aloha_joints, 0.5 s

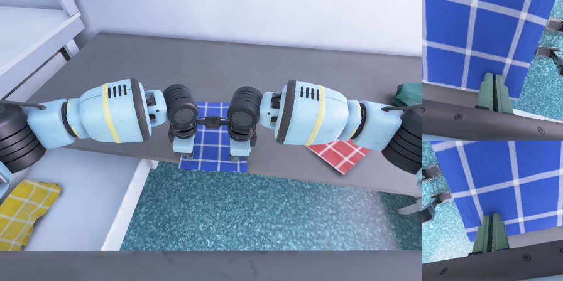R joints 104 23 -92 94 75 -83 -15, 497 -76 764, 0 0 -100, 100 -6 0, 4. L joints 104 22 -92 91 75 -82 -23, 507 67 764, 1 -1 -100, -100 7 -1, 3. Torso joints 374. Base. Head 0 54. Camera 198 0 1266, 58 0 -81, 0 -100 0
[1.816, 0.376, -1.609, 1.593, 1.311, -1.431, -0.404, 0.03, 1.813, 0.405, -1.611, 1.640, 1.310, -1.443, -0.258, 0.04, 0.374, 0.000, 0.000, 0.000, -0.001, 0.951]

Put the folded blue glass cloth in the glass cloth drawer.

[1.815, 0.412, -1.620, 1.634, 1.308, -1.427, -0.487, 0.06, 1.791, 0.397, -1.607, 1.704, 1.285, -1.453, -0.095, 0.06, 0.374, 0.000, 0.000, 0.000, -0.001, 0.950]
